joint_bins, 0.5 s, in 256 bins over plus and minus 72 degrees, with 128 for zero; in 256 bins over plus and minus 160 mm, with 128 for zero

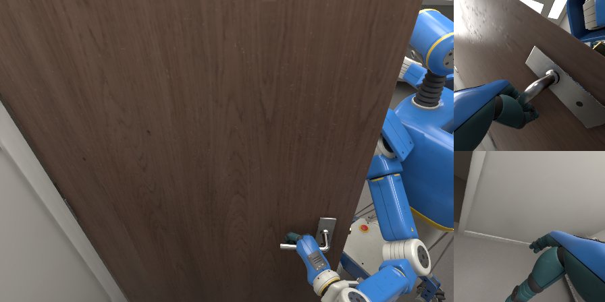R joints 59 51 -35 118 -128 100 -120, 561 -133 964, 0 0 -100, 100 0 0, 96, tips 15 -12 123, 21 106 124, 4 106 125. L joints -50 25 97 89 140 -97 -63, 2 604 994, 76 -10 -64, -64 7 -77, 0, tips 12 -48 122, 21 -45 124, 4 -51 127. Torso joints 497. Base. Camera -321 980 1760, 64 -39 -66, -57 -82 -7

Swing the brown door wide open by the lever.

128 128 128 128 128 128 128 255 128 128 128 128 128 128 128 128 128 134 117 119 171 119 146 144 0 123 148 139 131 114 136 126 121 134 128 128 128 128
